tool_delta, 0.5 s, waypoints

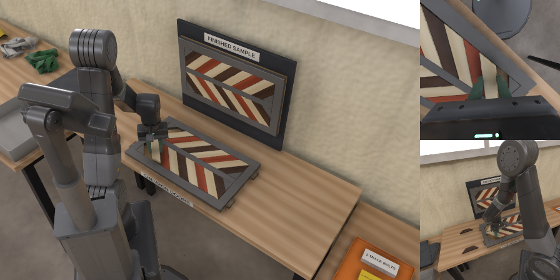R -220 1074 1035, -1 100 0, -99 -1 -14, 30. Base. Camera 1124, -1 70 71, 100 1 0

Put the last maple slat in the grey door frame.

R500499511501500499490 B500500500
